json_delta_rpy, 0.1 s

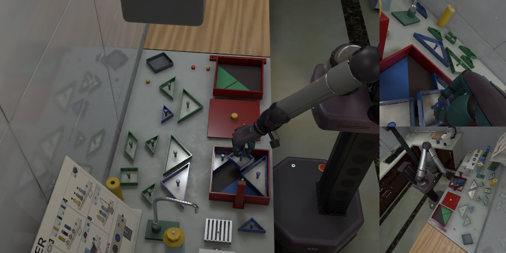R 400 238 84, 0 0 -100, 99 13 0, 3, tips 15 33 124, 16 59 126, 7 45 63, -10 43 56, -22 41 51. Base. Camera 488 1201 1363, 7 -64 -76, -99 -10 0

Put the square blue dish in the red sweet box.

{"arm": {"position": {"x": 0.2, "y": -0.2, "z": -3.3}, "grip": 0.00}}
